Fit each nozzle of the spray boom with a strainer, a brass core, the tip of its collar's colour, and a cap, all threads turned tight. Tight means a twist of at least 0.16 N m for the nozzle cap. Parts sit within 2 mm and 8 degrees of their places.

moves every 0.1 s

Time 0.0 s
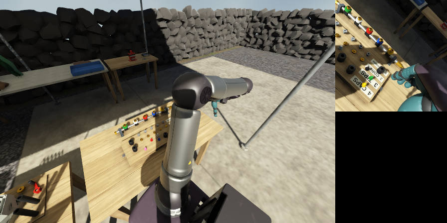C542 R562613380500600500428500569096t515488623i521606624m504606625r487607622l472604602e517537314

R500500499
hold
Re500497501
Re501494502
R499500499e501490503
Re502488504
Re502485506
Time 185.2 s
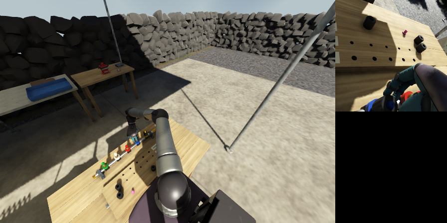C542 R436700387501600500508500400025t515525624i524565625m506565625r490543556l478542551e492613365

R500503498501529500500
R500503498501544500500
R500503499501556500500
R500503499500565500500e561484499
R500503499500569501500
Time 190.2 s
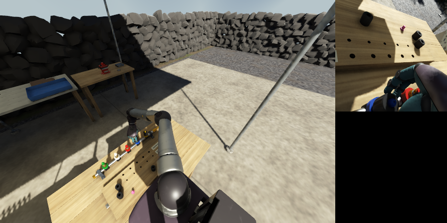C542 R436701388500600501514501401038t513518624i524572625m506572625r490542557l478541552e496617365

R501498499499433499500m500507500r500497505l500499504
R500498499499432499500t501500500i500502500m500502500r500499506l501497504
R500498499499432499500r500500504l501499505
R500498499500432499500m500499500r500500504l501499504
R501499499500432499500
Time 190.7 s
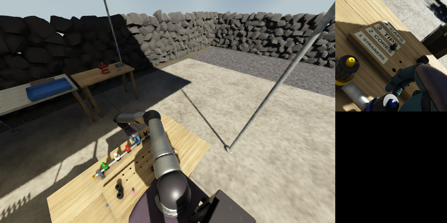C542 R436701388500600500591500458043t514517624i524576625m506576625r490540564l479539558e481613362

R501499499500432499500l500500502
R500499499499433499500r500500501
R500499499499433499500
R501499499499433499500
R501499499500433499500
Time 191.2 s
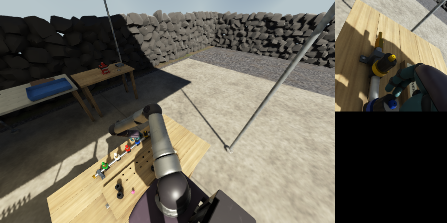C542 R436701388501600500584499554043t514517624i524576625m506576625r490540566l479539560e483599361

R501499498500433500500
R501499498499433500500e534471499
R501499498499433500500
R501499498499433500500
R501499499499433500500e544479497
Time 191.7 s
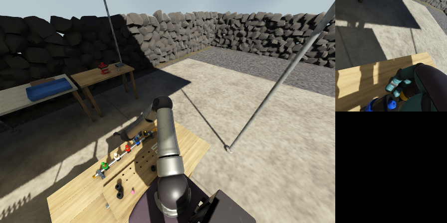C542 R436701388502600500501500600043t514517624i524576625m506576625r490540566l479539560e497586360

R501499499499433500500
R501499499499433500500
R501499499499433501500
R501499499499432501500
R501499500499433501500
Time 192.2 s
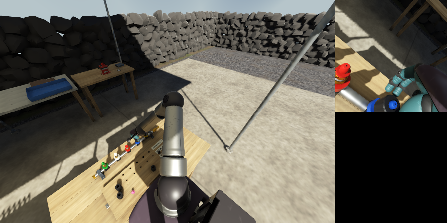C542 R435701387502600500417501555043t514517624i524576625m506576625r490540566l479539560e509579358

R502499501499433501500e491501501
R502499501499433501500
R501499501499433500500
R501499501499433500500
R501499501499433500500
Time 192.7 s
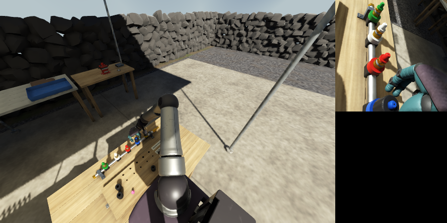C542 R435702387501600501408502460043t514517624i524576625m506576625r490540566l479539560e504584360

R501499501498433499500
R501499501498433499500
R500499501499433499500
R500499500499435499500
R499498500499444499500
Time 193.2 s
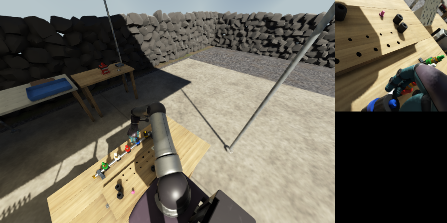C542 R436702387501600501483501402043t514517624i524576625m506576625r490540566l479539560e488598362

R498498499499457499500
R498499500499474500500
hold
R500500500500496500500
hold
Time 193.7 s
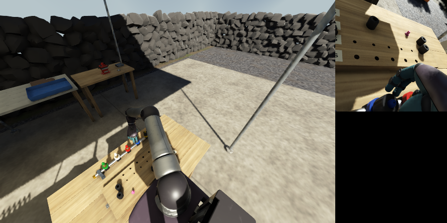C542 R436702388501600500514500401043t514517624i524576625m506576625r490540566l479539560e479603360

hold
R500500499t501504500i500495500m500496500
hold
R500500499500503500500t501504500m500496500
R501500499500508500500t500503500i500495500m500496500
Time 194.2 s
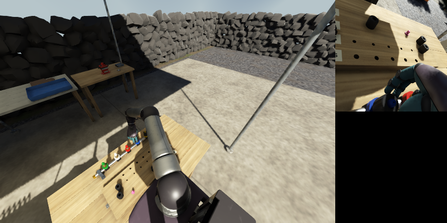C542 R436702388502600500512500401035t515521624i524571625m506572625r490540566l479539560e479603360

R501500499501518500500t500503500m500496500
R501499499501529500500i500495500m500496500
R501499499501544501500t500503500i500495500m500496500
R501499499501556501500t500503500i499500500m500496500e539474504
R501499500501565501500t500504500i499498500m500499500
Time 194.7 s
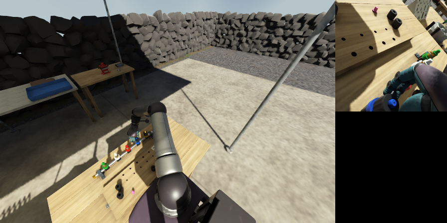C542 R436702387502600501457502410029t514523624i524567626m506567625r490540566l479539560e489598362

R500499500501568501500t502515497i498492498m500494498r500500498l500500498
R501499500501569501500t503526492i498485495m500489495r500500497
R501499499501569501500t504529490i498484495m499487495l501500497
R501499499501568501500t504530489i498482494m499486494r500500497l501501497
R501499500501568501500t504527491i498484495m499488496r500500497
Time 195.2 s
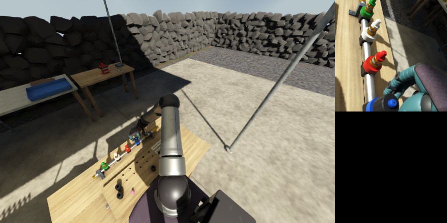C542 R435702387501600500401501488024t514526624i524565625m506565624r490540562l479540556e505583359

R501499500501568501500t504530489i497483494m500487495l500500498
R501499499501569500500i497483495r500500497l500500498
R501499499501568500500l500500498e511506502
R501499499502568499500r500501497l500501498
R501499499502568499500e486518508
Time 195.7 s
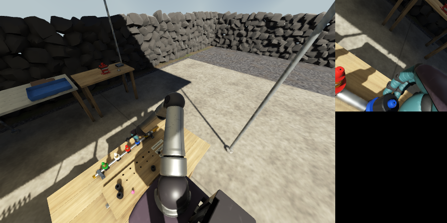C542 R435702388501600500437501578024t514526624i524565626m506566625r491541558l479540553e511581359

R500499499502568499500t505530489i497483494l500501498
R500499499502568500500r499501498
R500499499502568500500e454522505
R500499499501569499500
R500499499501569499500
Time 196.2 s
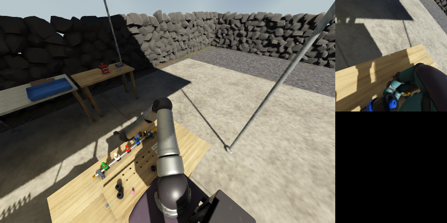C542 R436702388500600500532500595024t514526624i524565626m506565625r490542556l478541551e496589361

R500499499501568499500r500502499l500501499e462533502
R500499499501568499500
R500500499501568500500
R500499499501568500500
R500499499501568500500
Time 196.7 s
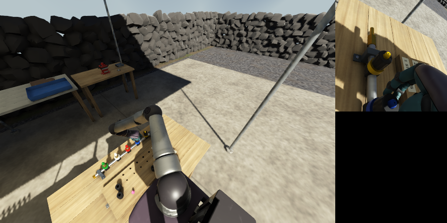C542 R436702388501600501597499523024t514526624i524565626m506566625r490543555l478542551e483603362

R500499499500568500500
R500499499500568500500
R500500500500568500500
R500499500501568500500
R501499500501568500500
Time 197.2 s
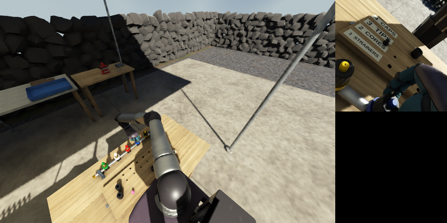C542 R436702387501600501571499430024t514526624i524566626m506566625r490543555l478542551e481615362

R501499500501568500500t505526491i497484494m500488495
R501499500501569501500t505528490i497483494m500487495
R501499500501569501500t505530490i497482494
R501499500501567501500t505530489
R501499500500557501500
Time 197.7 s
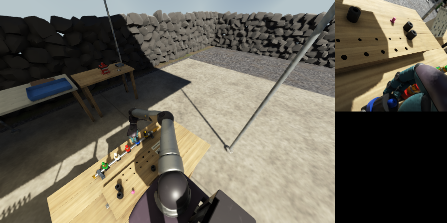C542 R436702388502600501480501402025t515526624i524566626m507566625r490543555l478542551e500618366

R501499499500545501500
R501499499500527500500
R501499499501513500500
R501499499501504500500
Rt504526491i497484494m499488495
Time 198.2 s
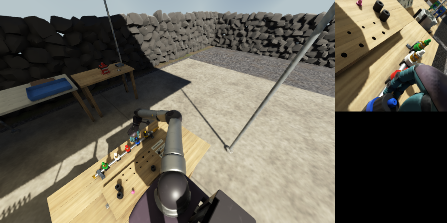C542 R436702388502600500450501413025t515526624i524566626m507566625r490543555l478542551e512617366

Rt504521494i498486496m499491497
hold
R501498499500498500500t502511497i499493498m500495498
R501498499500494500500t500501500i499500500m501500500
R501498499500484500500t500498500i500502500m501502500
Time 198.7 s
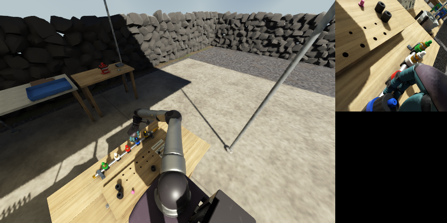C542 R436702387501600500454501411027t515525624i524568626m506567625r490543555l478542551e511617366

R501498499500470500500t500496500i500504500m500504500
R500499499500455500500t500492500i500509500m500509500r500499502l500499501
R500499499500444500500i499509499m500509499r500496504l501497503
R500500498499437499500t500496500i500505499m500506499r500499505l501497504
R500499498499434499500m500501500r500499504l501498506
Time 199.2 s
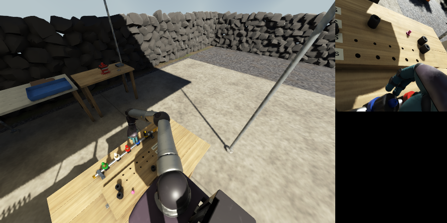C542 R436702388501600501524500403044t515517624i524577625m506577625r490541560l478539554e494619365

R500499498499433499500i500499500r500500506
R500499499499433499500r500499505
R500499498500432499500r500499504l500500502
R500499499500432499500r500500502l500500502
R501499499500432499500
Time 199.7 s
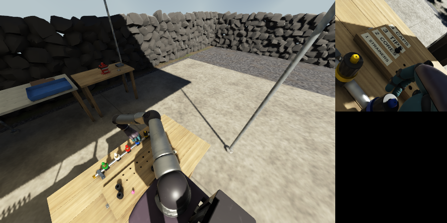C542 R436702388501600501594500467043t515517624i524576625m506576625r490540566l478539559e481613362

R501499499499433499500t500501500
R501499499499433499500
R501499499499433499500
R501499499499433499500e521469500
R501499499499433500500
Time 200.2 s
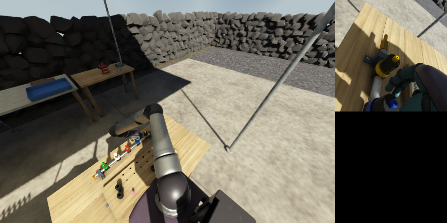C542 R436702388502600500579499561042t515518624i524576625m506576625r490540566l478539559e485600362

R501499499499434500500
R501499498500434500500
R500499498500433500500e540474498
R501499498499433500500
R501499499499433500500
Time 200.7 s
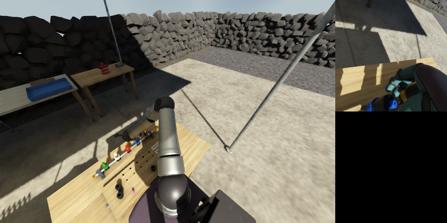C542 R436702388502600500493500600042t515518624i524576625m506576625r490540566l478539559e499587361

R501499499499433500500e543483495
R501499499499433501500
R501499499499434501500
R501499500499434501500
R501498501499434501500
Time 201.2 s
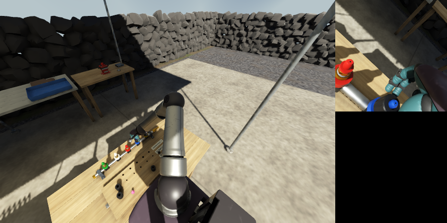C542 R435702387502600501413501549042t515518624i524576625m506576625r490540566l478539559e510580358

R501498501499433501500
R502498501499433500500e479511505
R502499501499433500500
R501499501499433500500
R501499501498434500500
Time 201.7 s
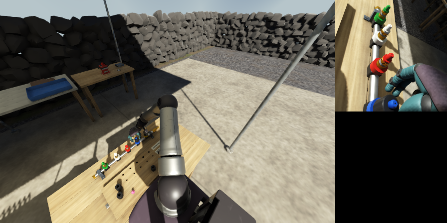C542 R436702387501600501412501453042t515518624i524576625m506576625r490540566l478539559e503585360

R500499501498434499500
R500499501499440499500e457535505
R499499501499450499500
R499498500499465500500
R499499500500481500500
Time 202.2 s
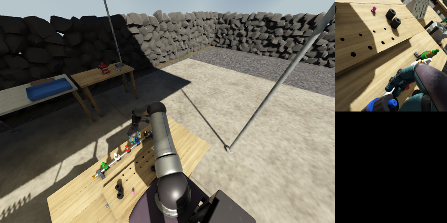C542 R436702387501600500467501405042t515518624i524576625m506576625r490540566l478539559e489597362

R500499500500492500500
hold
hold
hold
R500500499t500504500i500495500m500495500
R500501499500501500500
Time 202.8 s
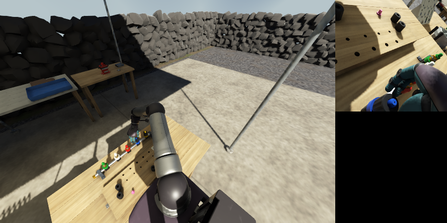C542 R436702388501600500471501404041t515519624i524575625m506575625r490540566l478539559e487598362

R500501499500504500500t500504500m500495500
R500500499500508500500t500504500i500495500m500495500
R501499499501518500500m500495500
R501499499501529500500t500504500i500495500m500495500
R501499499501544500500t500504500i500498500m500495500
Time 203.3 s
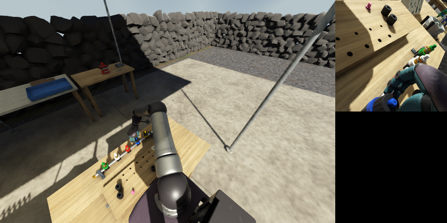C542 R436702387502600501454501411029t515523624i524568625m506568626r490540566l478539559e490596362

R501499499501556501500t501506499i499497499m500497499
R501499500501564501500t502518496i499492498m500492497r500500497l501501498
R501499500501567501500t503529490i498487496m499487494
R500499500501568501500t504530489i498486496m499486494r500500497l501501497
R500499499501568501500t504531488i498484495m499484493r500500497
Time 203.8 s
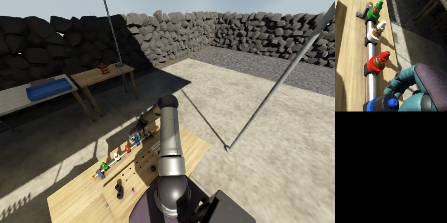C542 R435703388501600500402501480025t515526624i524566625m506566625r490540563l479540557e504583359

R500499499501568500500t504531489m500485494r500500497l500500498
R500499499501568500500r500500497l500500498
R501499499502568500500r500500497l500500498e516511504
R501499499502568500500e506519508
R501499499502568499500r500501497l500501498e487521509
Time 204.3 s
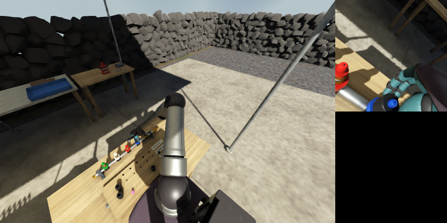C542 R435702388501600500431501572024t514526624i525565625m506566625r490540559l479540554e512583359

R500499499501568499500
R500499499501568499500e460521507
R500499499502568500500r500501499l500501498
R500499499502568499500
R500499499502568499500e456531503
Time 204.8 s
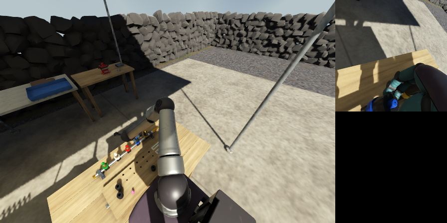C542 R436702388500600500524500597024t515526624i525565625m506565625r490542557l478542551e497591362

R500499499501568499500r499501499
R500499499501568500500
R500499499501568500500
R500499499501568499500
R500499499501568499500
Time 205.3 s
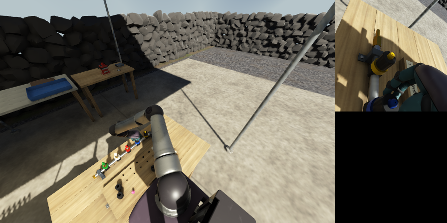C542 R436703388501600501595499532024t514526624i525565625m506566625r490543556l478542551e484605362

R500499499501568500500t506531488
R500499499501568500500
R500499500501567500500
R501499500500567500500
R501499500501568501500
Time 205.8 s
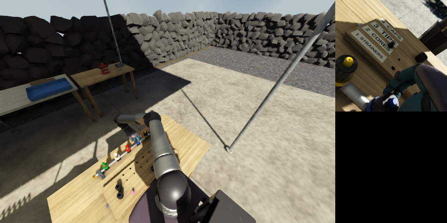C542 R436703387502600501578499437024t516526624i525566625m506566625r490543556l478542551e482617362

R501499500501568501500
R501499500501568500500
R501499500500568500500e555509508
R501499499500568501500
R500499499501569501500
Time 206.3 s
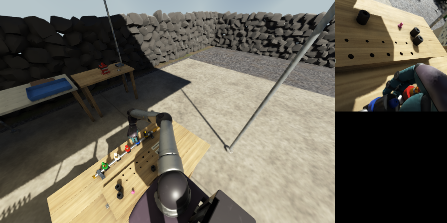C542 R436703387502600501490501401024t509527623i526565625m507568626r490543556l478542551e500621366

R499499499501566501500t513530489i496485495m498482492
R500499499500482500500t519529489m498481492
Rt522529490i495485495
Rt524529490
hold
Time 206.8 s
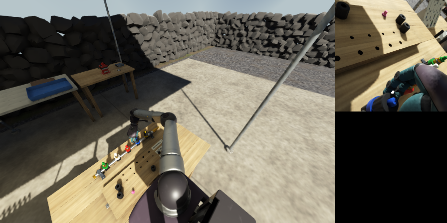C542 R436703388502600501482501402023t512527624i525566625m506564625r490543556l478542551e503621366

Ri496482494m500487494
R504499499t508518495i498490497m500493497
Rt500502500i500499500m500499500
R504498499t499498500i501502500m500502500
Rt500496500i500504500m500504500
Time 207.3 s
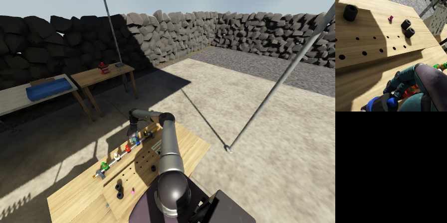C542 R436703387502600501486501401027t511525624i525568626m505566626r490543556l478542551e502621366

R503497499t502492500i500509500m500509500r500499502l500499501
R502495499t504488500i499511500m501514500r500499504l500498504
R501492499500495500500t503492500i499507500m501512499l501497504
R500489499500484500500t502497500m501505500r500499506l501499505
R501485498499468500500
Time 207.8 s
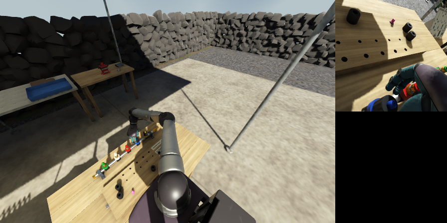C542 R436701387502600501492501400050t514514624i524578626m506580625r490541561l478539555e501620366

R502480496499451499500m500498500r500499505l500500503
R505477491499439499500r500500502
R509476486499433499500r500500502l500500502e473470495
R513480480499430499500e484458494
R517486476499429499500e494455494
